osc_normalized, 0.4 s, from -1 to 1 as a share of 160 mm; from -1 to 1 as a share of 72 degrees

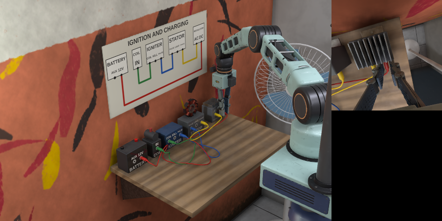R 613 -339 51, 0 0 -100, 1 -100 0, 18. Base. Camera -481 1093 986, 63 -62 -46, -72 -70 -5

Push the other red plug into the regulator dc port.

[-0.002, -0.001, -0.001, 0.000, 0.000, 0.000, 1.00, 0.000, 0.000, 0.000]
